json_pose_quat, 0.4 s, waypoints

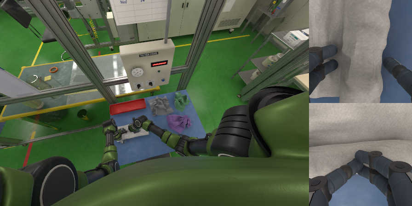R 350 93 868, 1 0 -100, -1 -100 0, 0, tips 0 -5 144, 12 1 145, -12 1 146. L 339 209 829, 7 -23 -97, -100 0 -7, 62, tips 0 40 145, 12 -39 146, -12 -39 147. Base. Camera 96 -14 1823, 45 -11 -88, -23 -97 0
{"right": {"position": [0.350, 0.093, 0.868], "rotation": [0.000, 1.000, -0.003, 0.003], "gripper": 0.000, "thumb": [0.000, -0.005, 0.144], "index": [0.012, 0.001, 0.145], "middle": [-0.012, 0.001, 0.146]}, "left": {"position": [0.339, 0.209, 0.829], "rotation": [0.056, 0.699, -0.705, 0.104], "gripper": 0.062, "thumb": [0.000, 0.040, 0.145], "index": [0.012, -0.039, 0.146], "middle": [-0.012, -0.039, 0.147]}, "base": [0.000, 0.000, 0.000]}

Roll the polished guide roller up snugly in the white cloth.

{"right": {"position": [0.325, 0.091, 0.868], "rotation": [0.000, 1.000, 0.001, 0.001], "thumb": [0.000, 0.001, 0.141], "index": [0.012, -0.003, 0.144], "middle": [-0.012, -0.003, 0.144]}, "left": {"position": [0.338, 0.208, 0.829], "gripper": 0.063, "index": [0.012, -0.040, 0.146]}}
